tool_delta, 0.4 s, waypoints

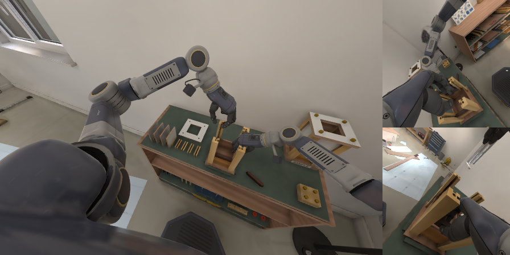R 240 575 330, -14 99 6, -90 -16 40, 11, tips 15 33 124, 24 59 125, 5 59 126, -10 43 56, -22 41 51. L 110 365 334, 0 100 0, -89 0 45, 20, tips 15 -29 124, 23 -64 125, 6 -64 125, -10 -41 66, -22 -39 60. Base. Camera 751, 0 76 65, 100 0 0

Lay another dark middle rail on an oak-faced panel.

R501496528500500500489t502518494i499493498m500491496r500499500l500500500 L500500500500500500501t500500500i500500500m500500500l500500500 B500500500
